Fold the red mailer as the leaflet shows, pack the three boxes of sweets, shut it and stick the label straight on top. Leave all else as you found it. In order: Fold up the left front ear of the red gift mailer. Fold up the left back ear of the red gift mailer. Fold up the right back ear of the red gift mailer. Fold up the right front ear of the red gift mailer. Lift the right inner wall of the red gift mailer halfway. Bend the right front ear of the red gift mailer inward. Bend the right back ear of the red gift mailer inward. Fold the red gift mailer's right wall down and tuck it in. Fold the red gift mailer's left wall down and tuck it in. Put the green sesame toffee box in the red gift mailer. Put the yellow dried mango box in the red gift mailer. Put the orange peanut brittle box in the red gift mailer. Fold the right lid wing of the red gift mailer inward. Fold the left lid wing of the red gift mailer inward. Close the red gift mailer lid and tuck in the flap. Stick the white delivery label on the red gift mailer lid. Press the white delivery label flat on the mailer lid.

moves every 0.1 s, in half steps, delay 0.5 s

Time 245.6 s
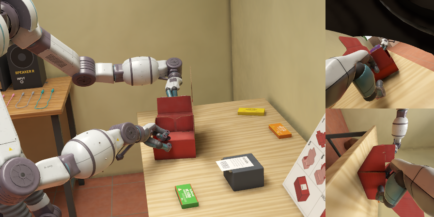C520 R492691658582557511500481598000t524544633i527569636m509555580e380655538 L498687741500588453500547588016t524467633i526417635m509445593e393641777

L499530460490500500500
L499530484492500501500
L499528506498500500500i499496503
L500518510512500500500i499497503
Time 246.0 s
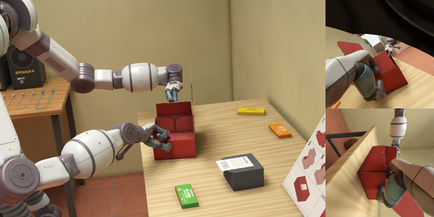C520 R492691658582557511500481598000t524544633i527569636m509555580e380655538 L497684725500581441500559581016t524467633i526417635m509445593e393647769

L500510502524500500500
L501506496531500501500i500502502
L499506494533500500500e489486528
L499506494522498500500i500503501
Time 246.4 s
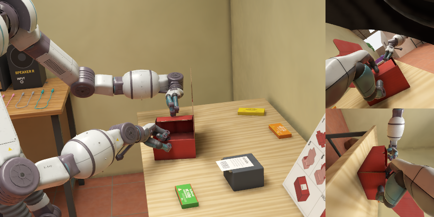C520 R492691658582556511500481598000t524544633i527569636m509555580e380655538 L497689719500576435500565576016t524467633i526416634m509445593e393651764

L500504500510498500500i500503500
Li500503499
hold
Li500503499
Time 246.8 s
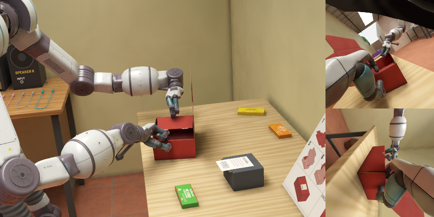C520 R492691658582556511500481598000t524544633i527569636m509555580e380655538 L498690720500586449500551586018t524467633i525413636m509445593e393650766

Li500503499
Li500504499
R500498500
hold
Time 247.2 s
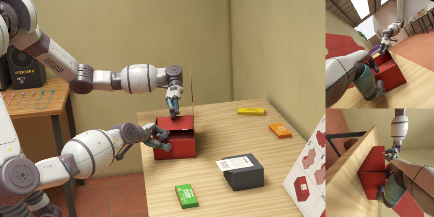C520 R492691658582556511500481598000t524544633i527569636m509555580e380655538 L497690719500589455500545589017t524467633i525415636m509445593e392648769

Li500504498
hold
hold
L500504500514500500500i500504498
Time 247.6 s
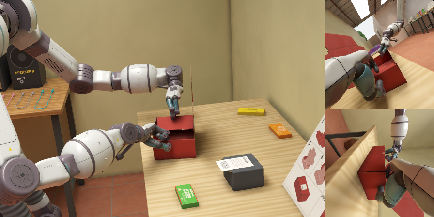C520 R492691658582556511500481598000t524544633i527569636m509555580e380655538 L497690719500589455500545589017t524467633i525415636m509445593e391648769

L500504498527500501500
L500502498533500500500i500504499
L500502500533500500500i500503500
L500500498533500500500
